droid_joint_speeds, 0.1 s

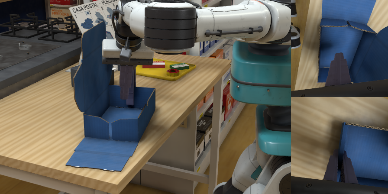R joints 92 17 -105 93 91 -75 76, 445 -39 30, 1 0 -100, 1 100 0, 8. L joints 98 54 -99 122 90 -64 -5, 421 130 118, 17 -32 -93, 95 30 7, 0. Torso joints 336. Base. Camera 136 1190 533, 19 -91 -36, -98 -21 -1

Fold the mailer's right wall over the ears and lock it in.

[0.00, 0.00, 0.00, 0.00, 0.00, 0.00, 0.00, 0.97, -0.19, 0.19, 0.03, 0.40, -0.52, 0.49, 0.76, 1.00, 0.000, 0.000, 0.000, 0.00]
